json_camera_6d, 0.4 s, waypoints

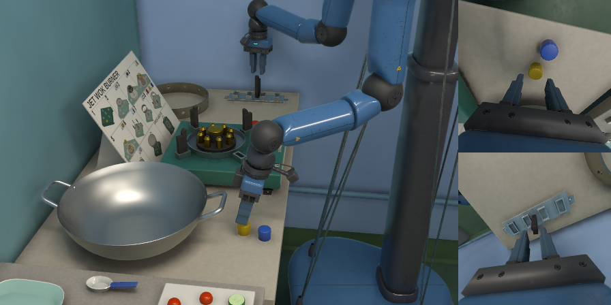R 107 -306 2071, 2 87 49, -91 -19 37, 25. L 36 149 1380, -22 83 51, -16 49 -86, 45. Base. Camera 866, -2 -87 -49
{"right": {"position": [0.107, -0.306, 2.071], "rotation": [-0.415, 0.452, -0.790, -0.909, -0.186, 0.372], "gripper": 0.025}, "left": {"position": [0.036, 0.149, 1.380], "rotation": [0.963, 0.269, -0.027, -0.161, 0.489, -0.857], "gripper": 0.045}, "base": [0.000, 0.000, 0.000]}

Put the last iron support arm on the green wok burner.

{"right": {"position": [0.107, -0.275, 2.088], "rotation": [-0.420, 0.453, -0.786, -0.907, -0.189, 0.376], "gripper": 0.025}, "left": {"position": [0.036, 0.149, 1.380], "rotation": [0.963, 0.269, -0.027, -0.161, 0.489, -0.857], "gripper": 0.045}, "base": [0.000, 0.000, 0.000]}
